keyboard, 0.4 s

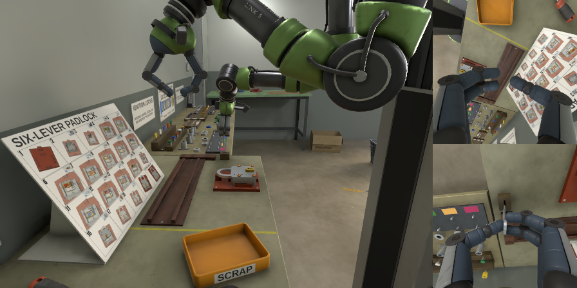R 26 274 974, -9 100 1, -9 0 -100, 0, tips 0 -8 129, 12 9 130, -12 7 130. L -84 67 552, 0 100 0, -97 0 -25, 15, tips 0 17 129, 12 -15 131, -12 -15 131. Base. Camera 372, -1 30 95, 100 2 0

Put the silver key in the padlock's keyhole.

R> d21 r14 s65 i2 q2 j4
